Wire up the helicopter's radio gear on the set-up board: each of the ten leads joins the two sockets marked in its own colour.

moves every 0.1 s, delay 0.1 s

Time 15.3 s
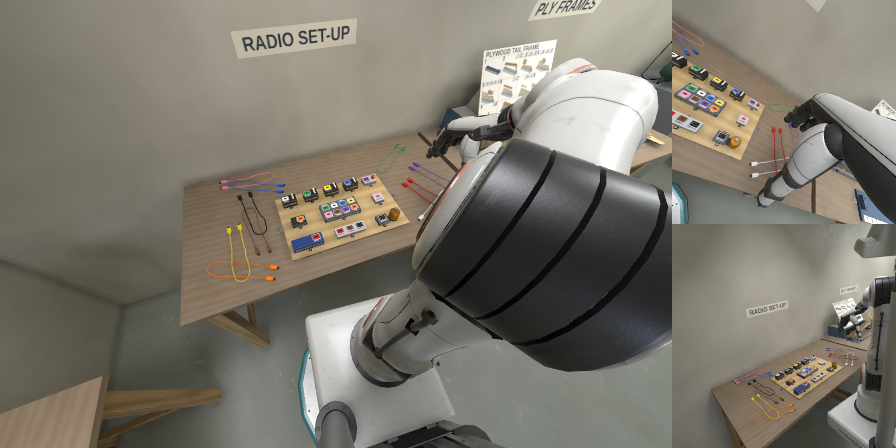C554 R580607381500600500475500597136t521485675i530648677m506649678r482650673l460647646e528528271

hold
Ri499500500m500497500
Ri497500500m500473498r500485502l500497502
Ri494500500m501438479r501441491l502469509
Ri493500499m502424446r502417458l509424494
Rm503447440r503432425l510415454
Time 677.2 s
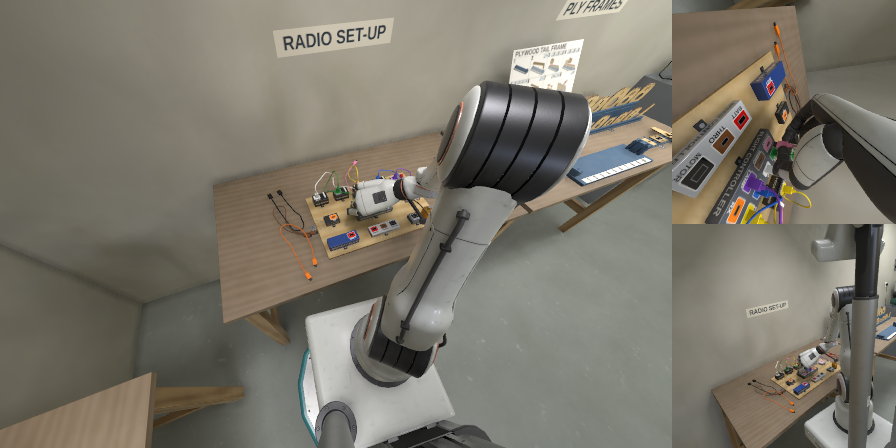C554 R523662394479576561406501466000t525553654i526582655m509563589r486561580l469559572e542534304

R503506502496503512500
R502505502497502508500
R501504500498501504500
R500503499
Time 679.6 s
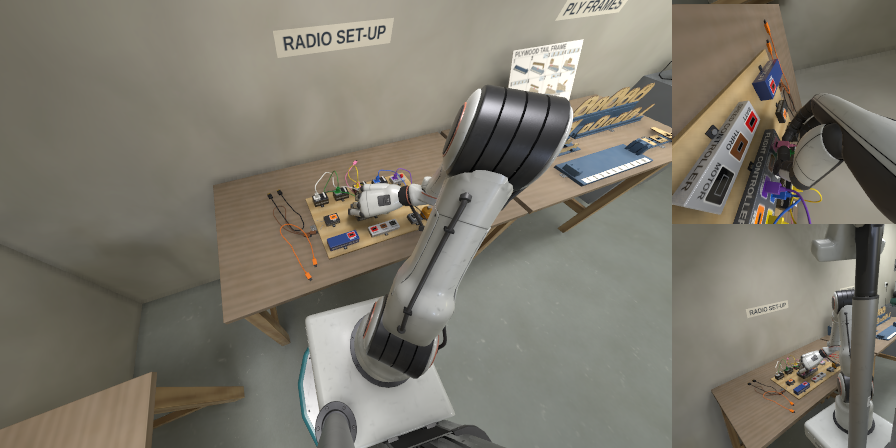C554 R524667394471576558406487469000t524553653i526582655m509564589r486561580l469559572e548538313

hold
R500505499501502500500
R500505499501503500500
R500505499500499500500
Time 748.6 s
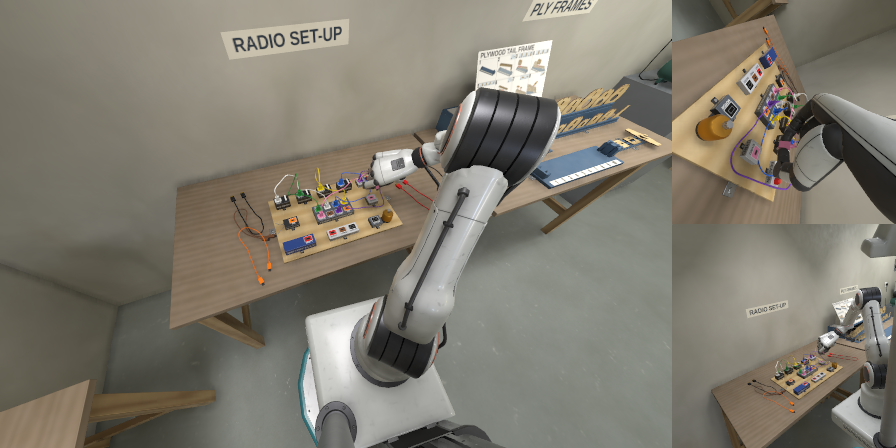C554 R536652411475584549405489471000t523550655i526579657m509564588r486562579l468560571e549540316

R497514504519502510500t502513494i502488493
R497518504517501509500t502515493i503486492
R498520503513501506500
R499521502507501503500t501513495i502488494
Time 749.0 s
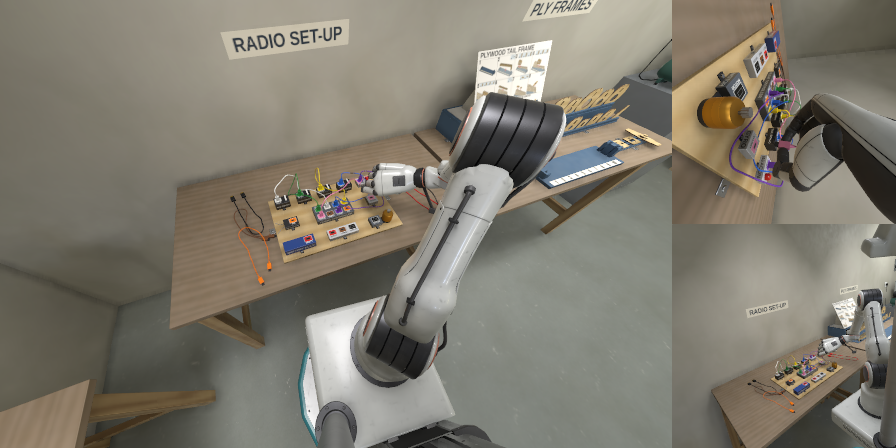C554 R535659415466561572406483470000t524550655i527579657m509564589r486562579l469560571e556545321

R499516500t501511495i500490494
R500507499
Rt502512495i502489495
Rl500500501
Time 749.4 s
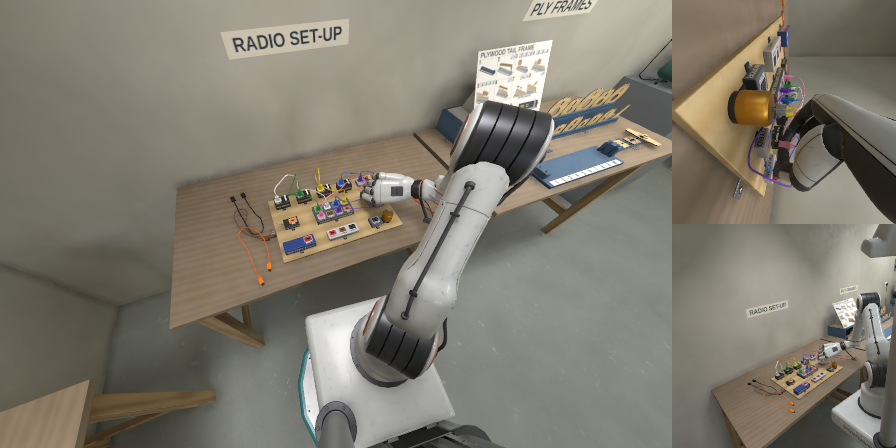C554 R534664415465557574406483470000t523550655i526579657m509564589r486562579l469560571e557548324

hold
Ri502489494
hold
R499499500
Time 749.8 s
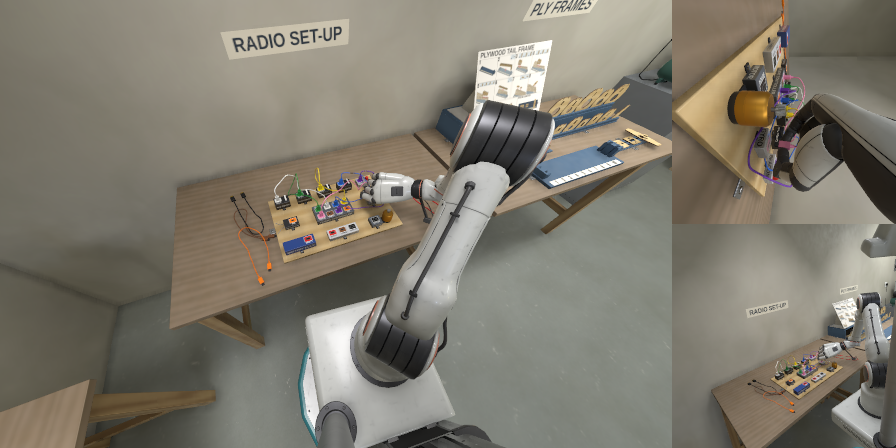C554 R534664415466558574406483470000t524550655i526579657m509564589r486562579l468560572e557548324

hold
hold
hold
R500501499498501499500
R501503500495502498500
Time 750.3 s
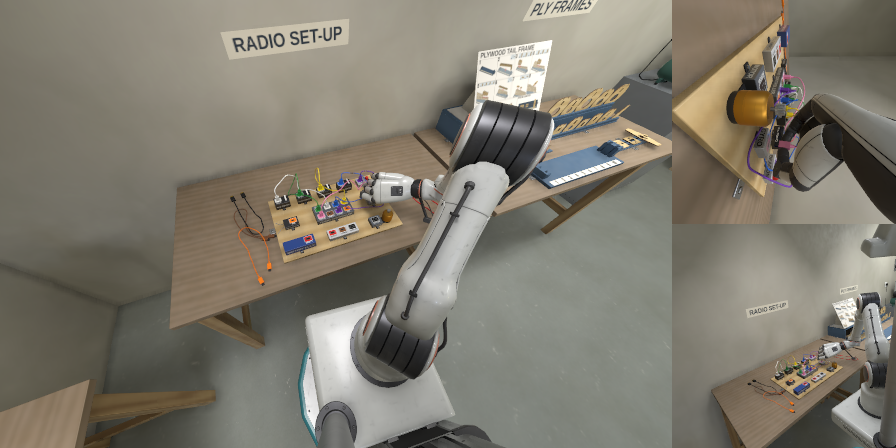C554 R534664415466558574406483470000t524550655i526579657m509564589r486562579l468560572e557548324

R501503501495502498500
R500503500496501499500
R500503499
R500503499
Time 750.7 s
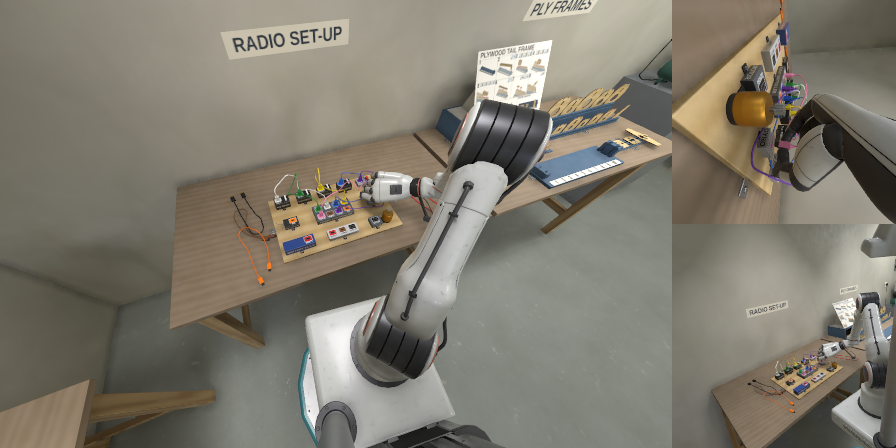C554 R535666415469564570405483473000t524550655i526579657m509564589r486562579l468560572e557548324

R500503499
R499504499
hold
R500502499t503514494i503487493
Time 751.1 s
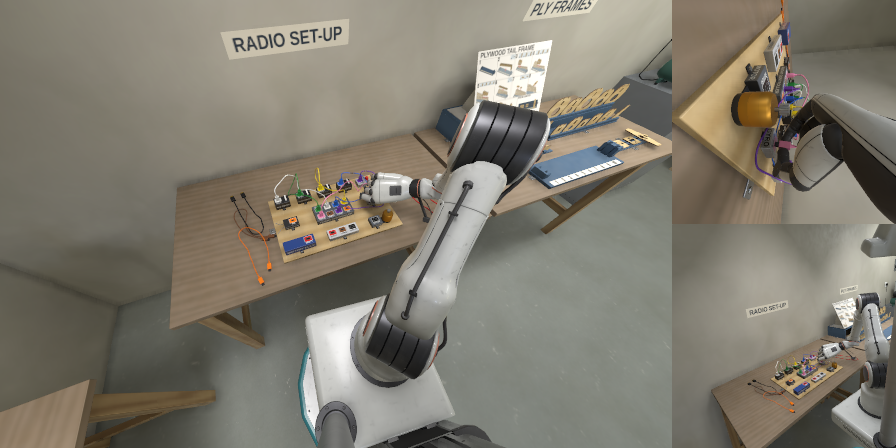C554 R535667416469564570405483473000t523550655i526579657m509564589r486562579l468560572e557548325

Rt503517492i503484491
Rt504519491i504482490
Rt504522489i504479488
R500500499t505524487i505477486
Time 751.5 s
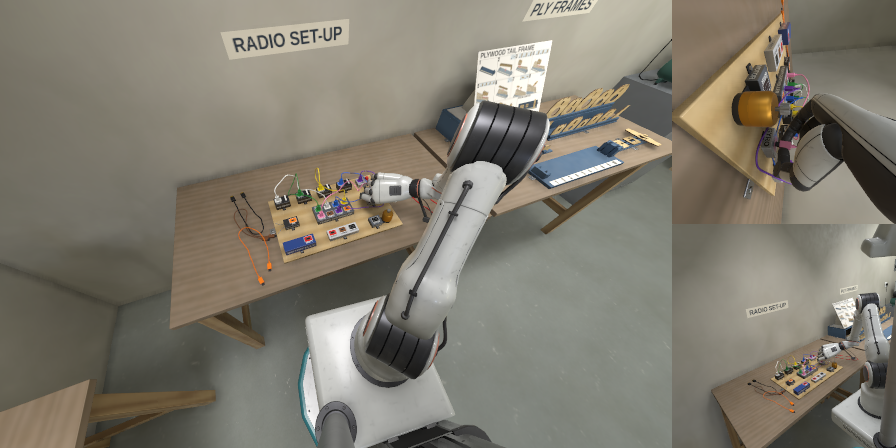C554 R535668416469564570405483473000t523551654i526579657m509564589r486562579l468560572e557548325

R500498498
R500496498
R500495499t504522489i504479488
R499496501t503518492i503483491m500500499r499500499l501500499
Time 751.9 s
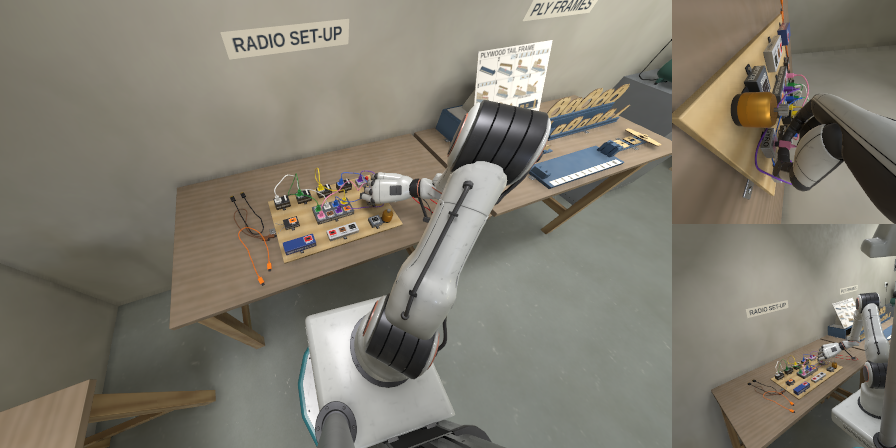C554 R535667415469564570405483473000t523551654i526579657m509564589r486562579l468560572e557548324

R498498501t503513494i503487493m500501498r499501498l500501498
R498501501t502511495i502489494l500500499
R499502500m500500501r500500499
R500503499r500500501l501499501
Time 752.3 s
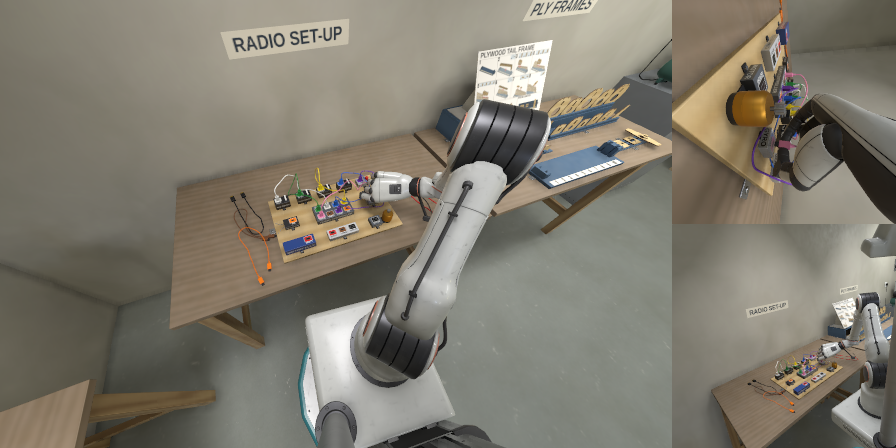C554 R534667416469564570405483473000t524551655i526580657m509565587r485562578l468560571e556548325

R500504499
hold
Rt503513494i503487493l501500501
Rt503515493i503485492r500499500
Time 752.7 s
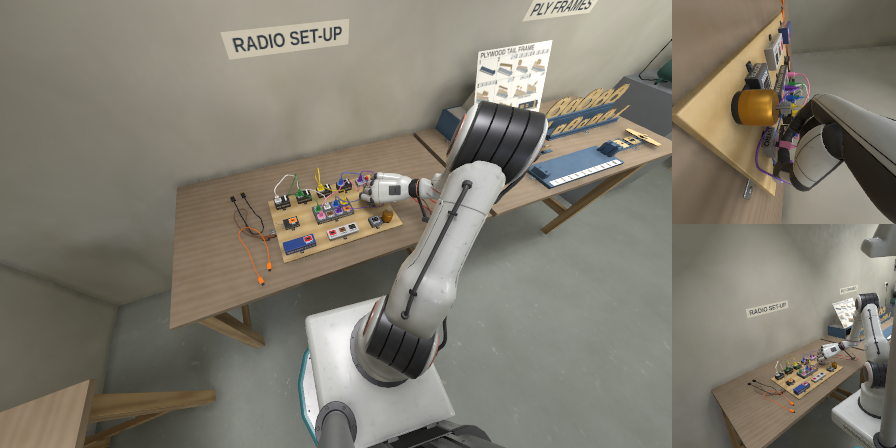C554 R534668416469564570405483473000t523551655i526580657m509565589r485562579l468560571e557549325

Rt503517492i503483491
Rt504521490i504480488
R500500498502503500500t505523489i505478487
R500501498503506499500t505524488i505477486
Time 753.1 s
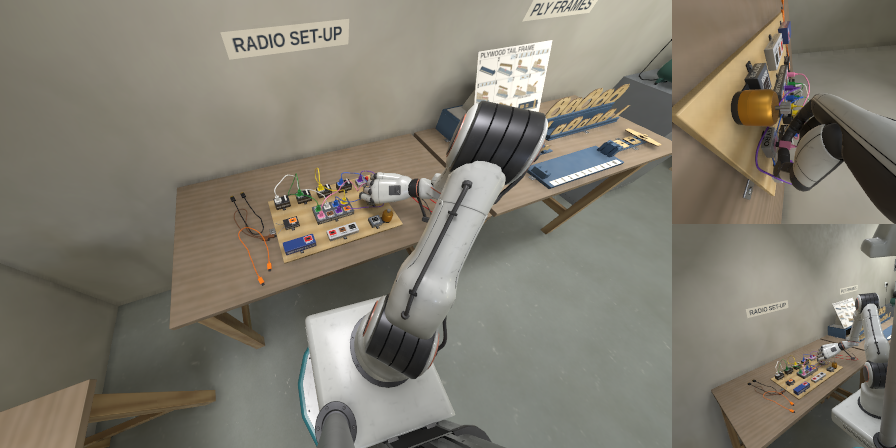C554 R534668416469564570405483473000t523551654i526579657m509565589r486561579l468560572e557549325

R500501498500505498500
R500501499497502498500
R500501499499497502500
R501502498502493505500
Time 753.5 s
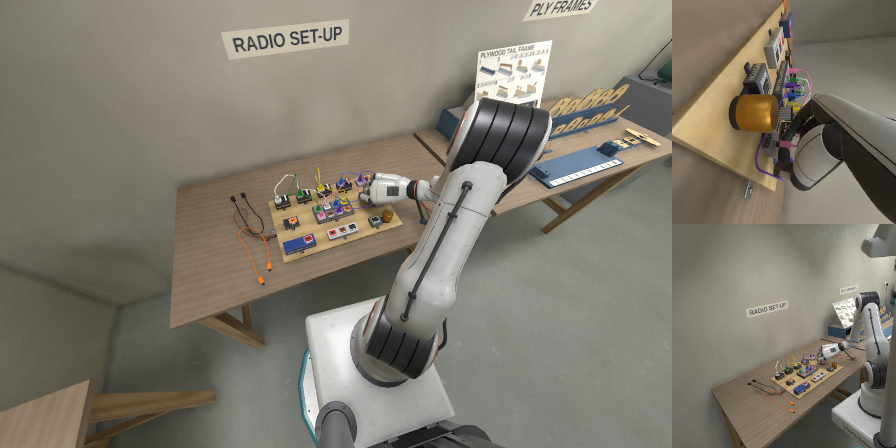C554 R535668416474564572404485478000t523552654i526580657m509565589r486561579l468560572e556547324

R501502498504491503500
R500502498505492499500
R499503498503496495500
R499503498500500494500
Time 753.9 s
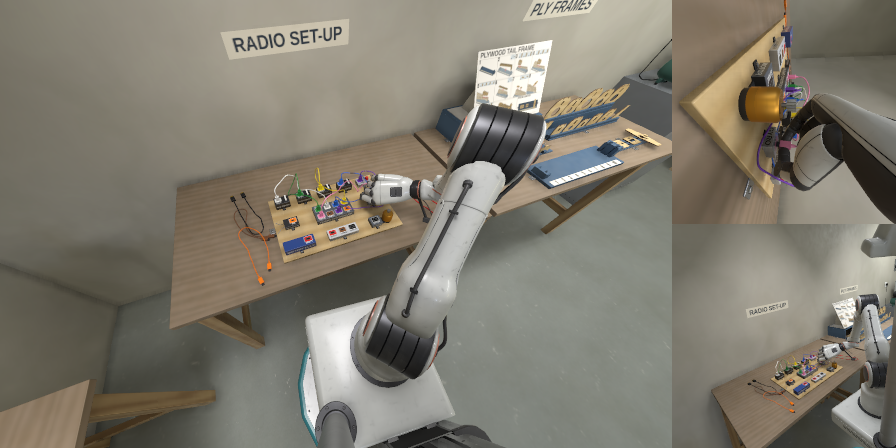C554 R534668416465560572407485467000t522552654i526580657m509565589r486561579l468560572e558550326

R500503499498505498500
R501504499497507502500
R501505499498504503500
R501505499500500502500
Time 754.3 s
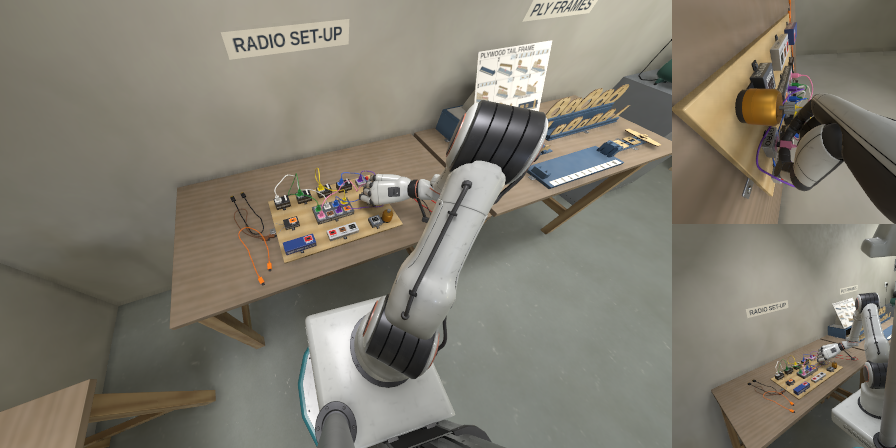C554 R535668416470562572405486473000t521552654i526580657m509565589r486561579l468560572e557548325

hold
R501505499
hold
hold
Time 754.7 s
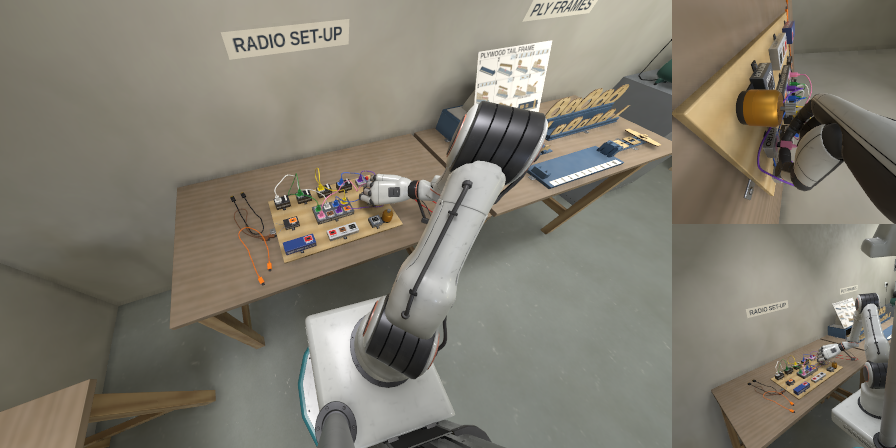C554 R534668416469562572405485472000t521552654i526580657m509565589r486561579l468560572e557549326

hold
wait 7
R502504498501498500500
R502503497501497499500
R502503497500502499500
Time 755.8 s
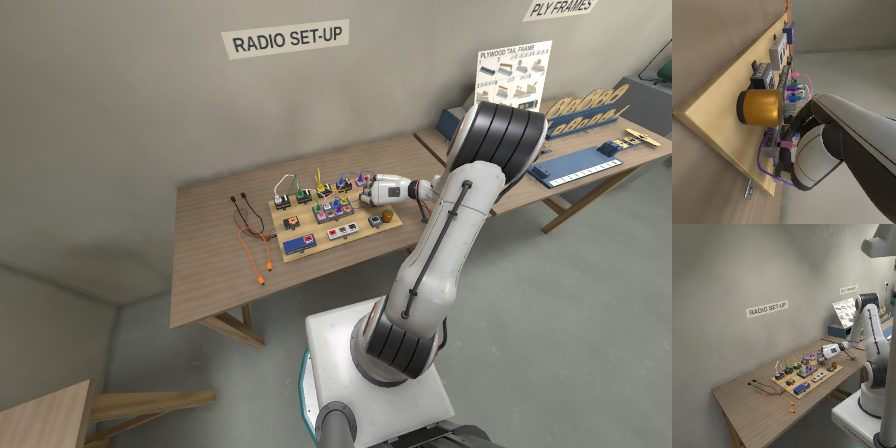C554 R535668416468562572406485471000t521553654i526580657m509565589r486561579l468560572e557549326

R502504498500505499500
R502504498501501499500
R502505498501496499500
R502506499500499500500
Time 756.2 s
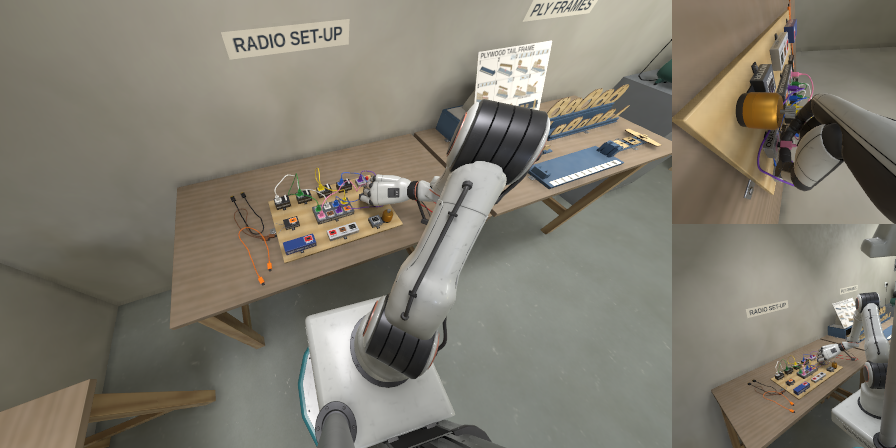C554 R535668416471562573405487473000t521553654i526580657m509565589r486561579l468560572e557548325

R502506499500503500500
R502506498
R502507498500499500500
hold
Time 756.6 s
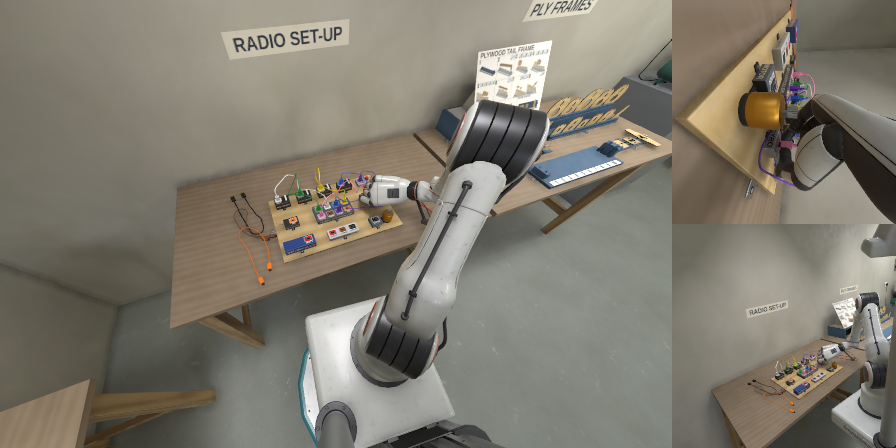C554 R535669416472562573404488474000t520553654i526580657m509565589r486561579l468560572e556548325

hold
hold
R502507498500499500500
R503507498500498500500
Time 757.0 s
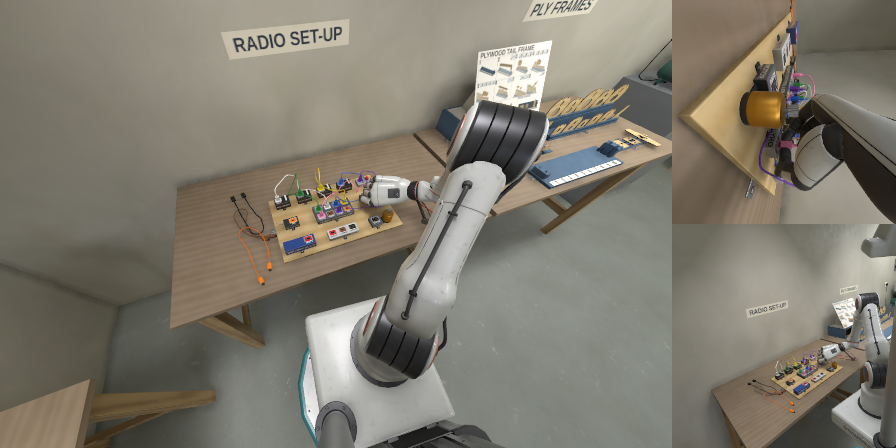C554 R535669416470562573405488472000t521553654i526580657m509565589r486561579l468560572e557548325

R503508498500500500500
R503508498500503500500
R503509498
R503508498500500500500
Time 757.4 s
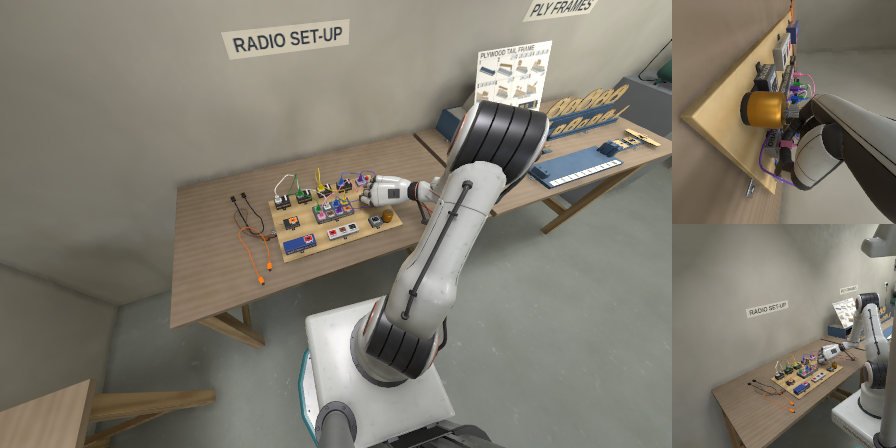C554 R535669416471561574404488473000t521553654i526581657m509565589r486561579l468560572e557548325

R503506498
R502503498
R502503498500499500500
hold
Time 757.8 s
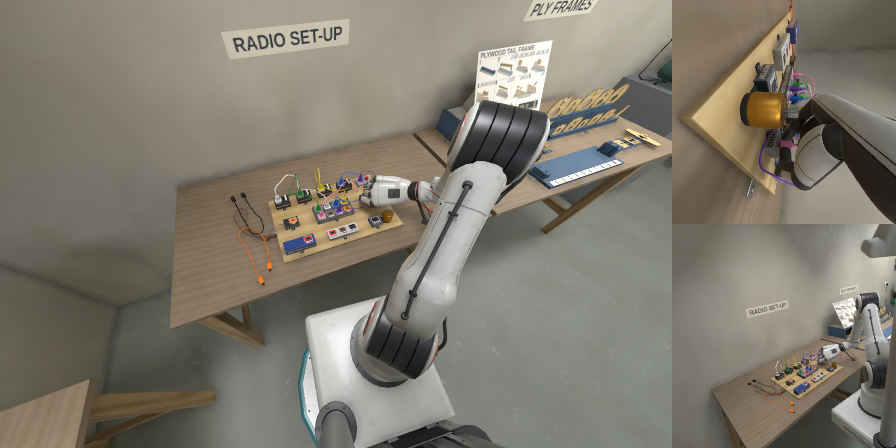C554 R535669416471562573405487473000t521553654i526581657m509565589r486561579l468560572e557548325

hold
Rt507521489i505476486
Rt506515492i504482490m500498504r500499502l501499502
Rt504503497i501495496m500499508r500498505l501497506
Rt503495500i498504499m500497512r500497511l502496509
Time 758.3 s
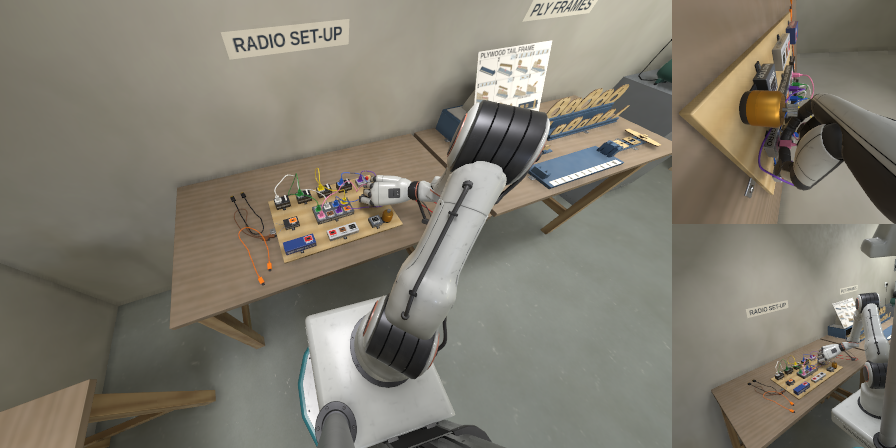C554 R535668416471561573405487472000t523553654i531581657m509563591r486560581l469559573e557548325

Rt501494501i495505500m500500509r500498507l501498509
R501503498t501494502i497505501m499500509
Rt502494502m499501507r500500503l501500503
Rt503494503l501500502
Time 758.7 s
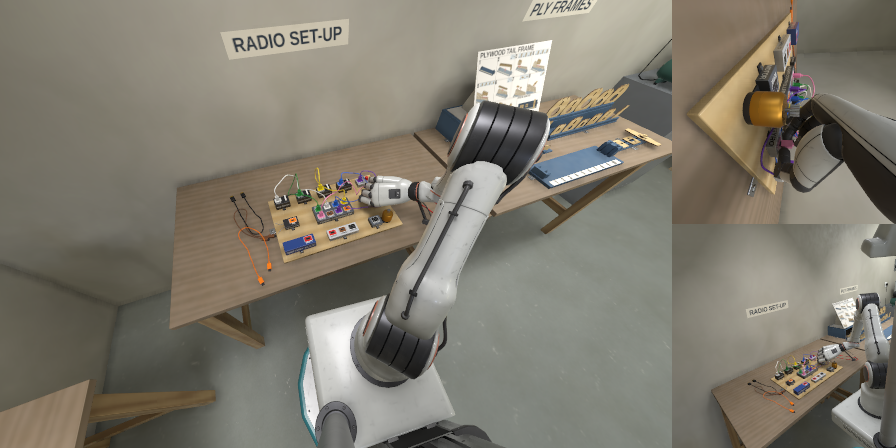C554 R535669415471561573405487472003t522550653i525588657m509562605r486558590l469556583e557548325

Rt504494503i500499499m500500504r500500503
R499499499t504494503i500498499r500500502
R499496499499500499500t504494503m500501502r500499502
R499491498497498496500t504494503m500501500
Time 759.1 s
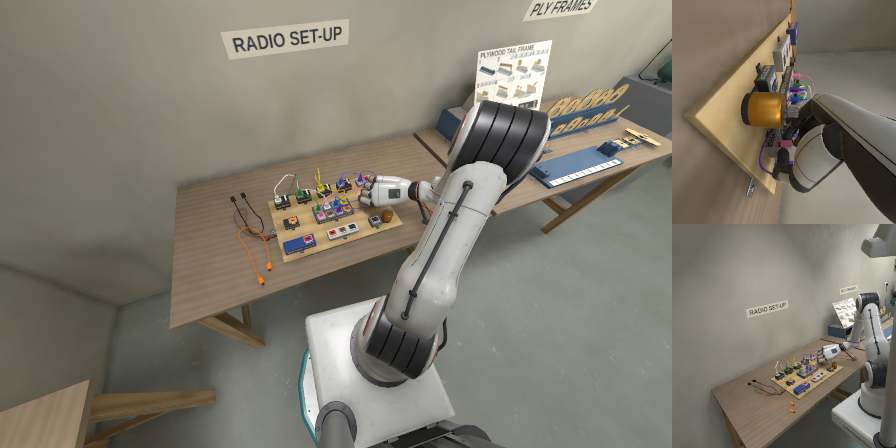C554 R535669415471562573405488472006t524547654i525588657m509561608r486558593l470556585e557548324

R500486498494496492500
R500486498492495489500t499501500i500499500m500500499
R500489499492495489500t498504499m500500498
R500493499495497493500t498504498
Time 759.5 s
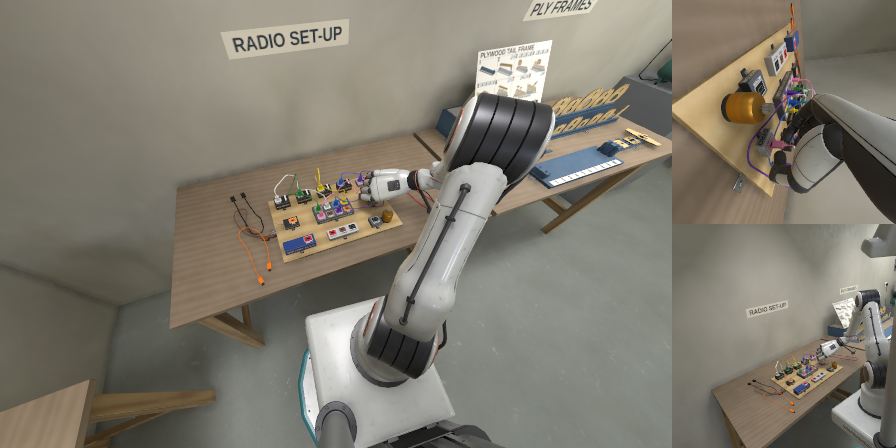C554 R535664414476573564406498466008t526545656i525587657m509562607r486557594l470556585e551543320

hold
hold
hold
R498501500t500503500i501495500
R496501500
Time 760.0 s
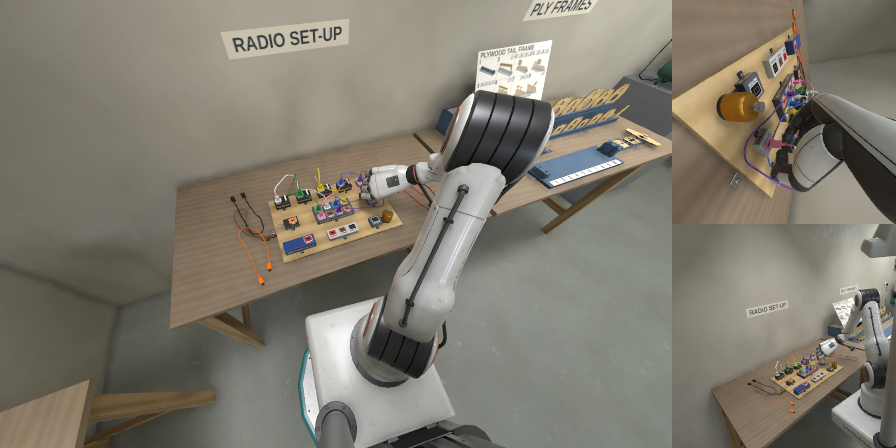C554 R536664414477574563406500466006t525547654i525586657m509562606r486557594l470556585e550542319

Rt500503500i501495500
Rt499503500i500495500
Rt499503500i500495500
R501500499t500504500i499500500
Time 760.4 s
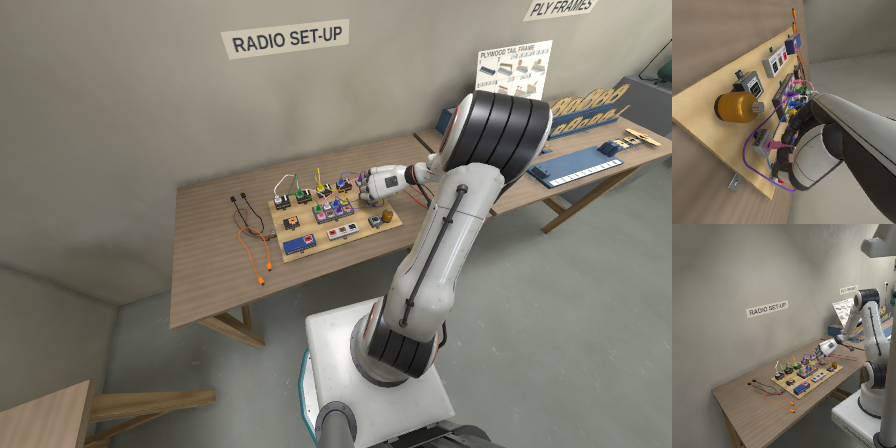C554 R534664414477574563406500466000t525550655i526581657m509562605r486557594l470556585e550543319

R502501499t500504500i500501499
R502503499t501503498i501495497m500500499
R501504499t502511494i503485493m500500496r500501497l500500497
R500506499t503519489i504478488m500499495r500500496l501500496
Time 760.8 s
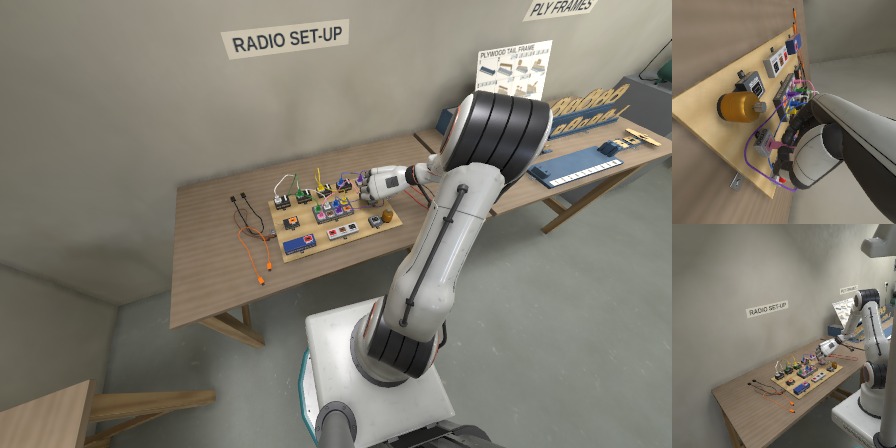C554 R535665414477574563406500466000t524552655i526580657m509562605r486557594l470556585e551543320

R500508499t504523487i505477486m500500495r500500496l501501496
R500509499i504477486m500500495r500500496l501501496
Ri504476486m500500496r500500496l501501496
Rm500500496r500501496
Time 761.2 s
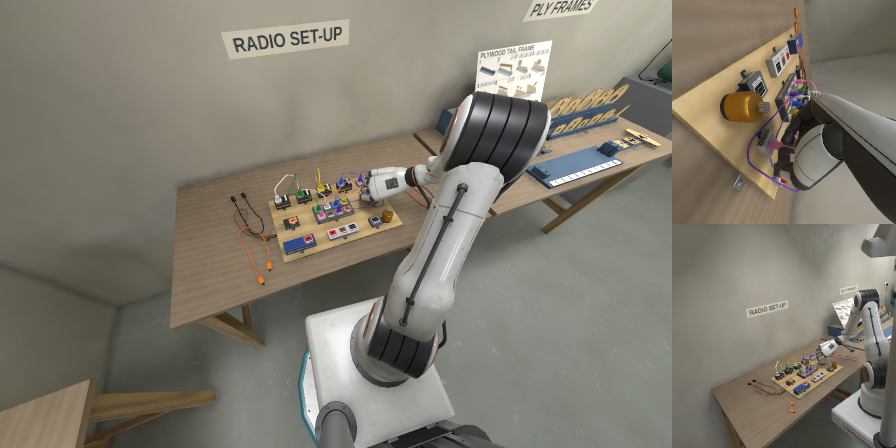C554 R535666414477574563406500466000t523552655i526580657m509562598r486557588l470557579e551543321

R500503499m500500496r500501496l500501497
R500500499m500500496r500501496l500501497
R501499499m500500496r500501496l500501497
hold
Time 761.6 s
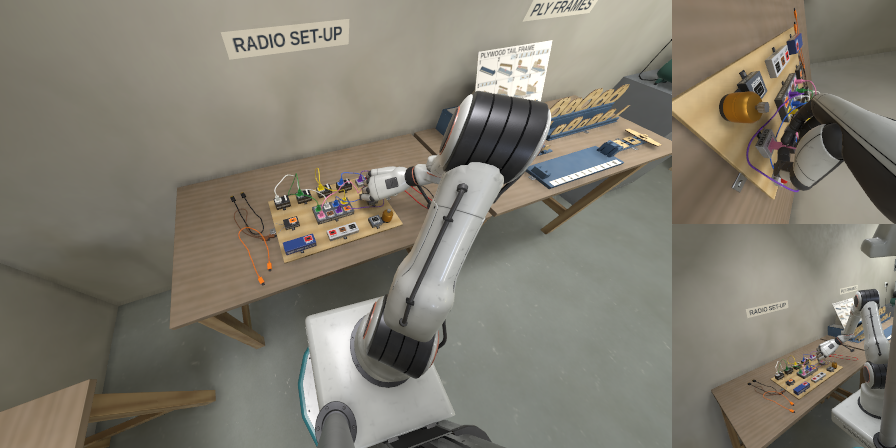C554 R535665414477575563406500466000t523552655i527579657m509562593r486558583l470558575e551543320

Rt505524486i505476485m500501497r499502498l500501498
hold
Rt504523487i504477486m500502498r499502498l500501499
R500499499t504519490i504481489l500501499
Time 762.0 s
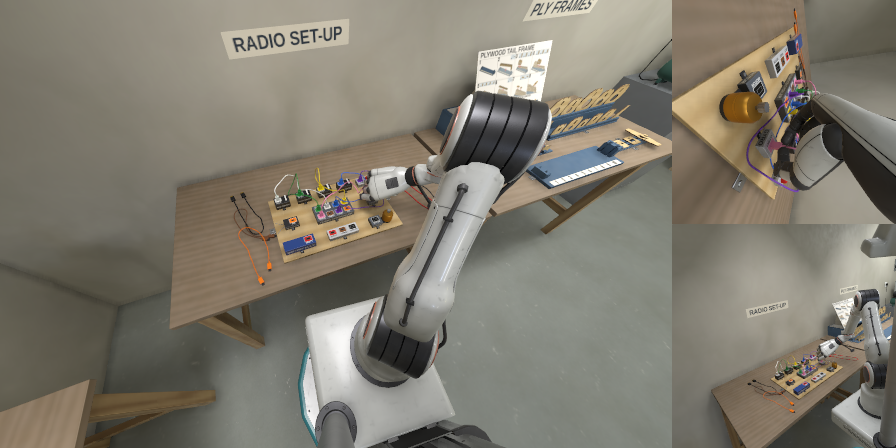C554 R535665414477574563406500466000t523552655i526579657m509563589r486560580l469559573e551543320

Rt503514493i503485492m500501499r500502498
Rt502512494i502487494
R500499499t502510495i502489495
R500498499t501509495i501490495
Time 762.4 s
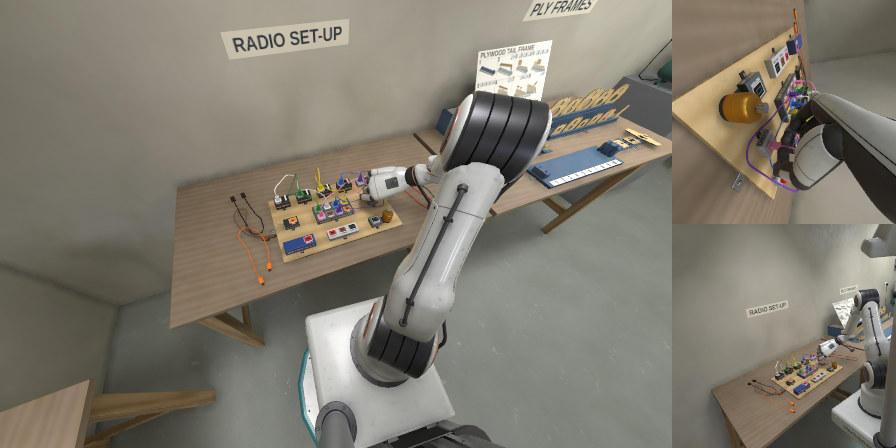C554 R535665414477574563406500466000t524551656i526578658m509564588r486562579l469560572e551543320

R500497499t501508496i501491496
Ri501492496
Rt501507496i501493496m500500501
hold
Rt501507497i501493497r499500500
hold
Ri501494497r500500501l501499501
R501498499m500500501
Rr500500501
hold
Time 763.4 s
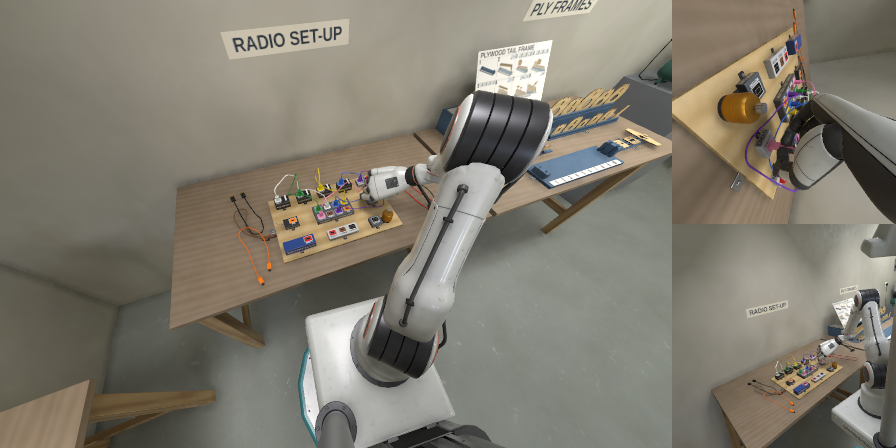C554 R535665414477574563406500466000t524552656i526578658m509564590r486561580l469559573e550543319

Rm500499501r500499501l501500501
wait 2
Rt500505497i501495497m500500502r500500501l501499501
Rt500501498i500501498m500499507r500500504l500500503
Rt500496499i499507498m500497508r500498505l500499506
Rt500493500i499509499m500499510r500497510l501497509
R500499498t500494500
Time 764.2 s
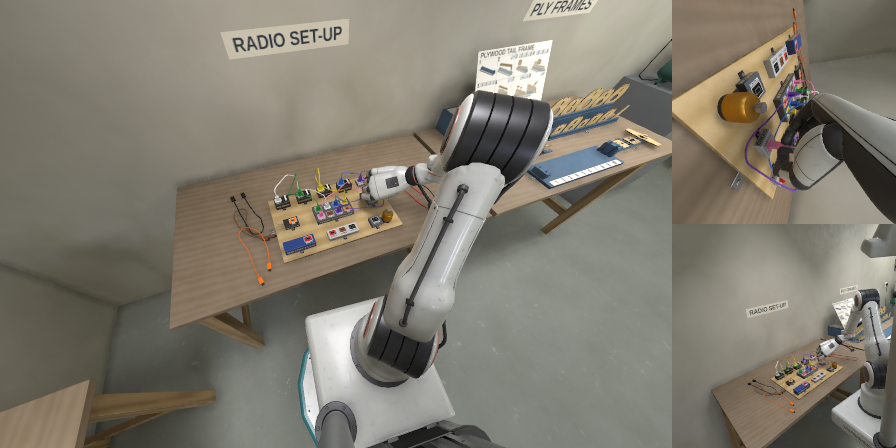C554 R535664414477574563406500466000t524552655i526581657m509561597r486560585l469558577e550543319

Rm499502505r500499506l501498504
Rm499500503l500500502
Rm500500503
hold
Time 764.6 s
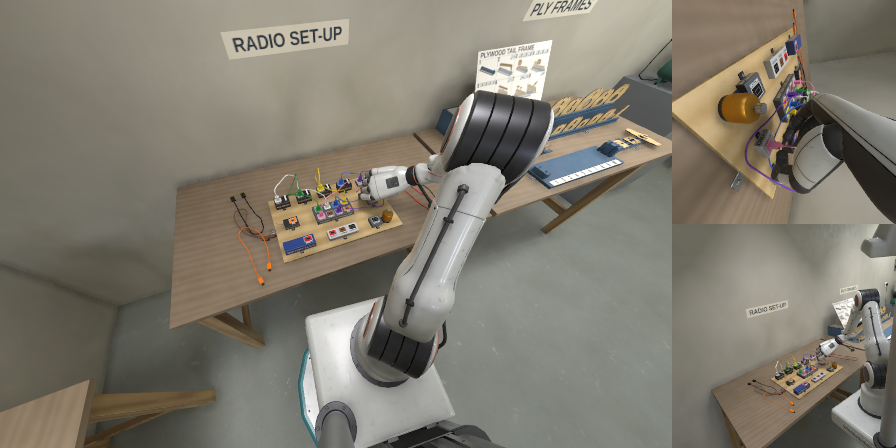C554 R535664414477574563406500466008t524545655i525588657m509561605r486557594l469555585e550543319

R500499498m500501501
R501497494
R503494490
R505490485
R507483481
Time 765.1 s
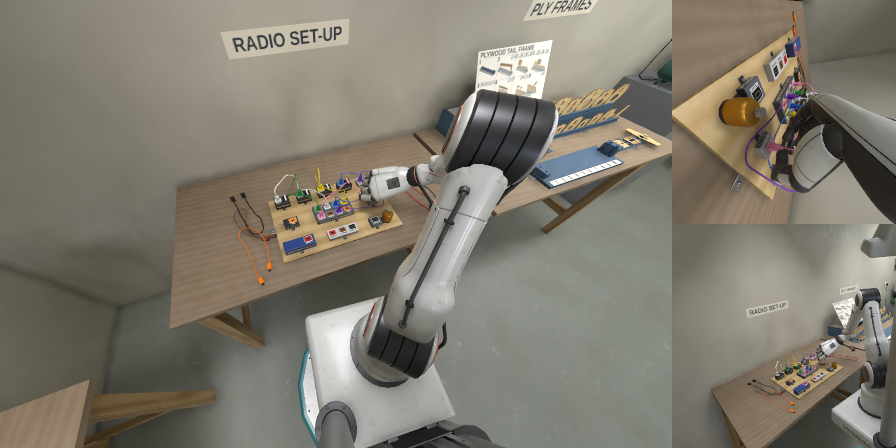C554 R536663411477574563406500466008t524545655i525588657m509562605r486557594l469555585e550541317

R506478480
R501476484
R495472485499499500500
R489467481497499499500
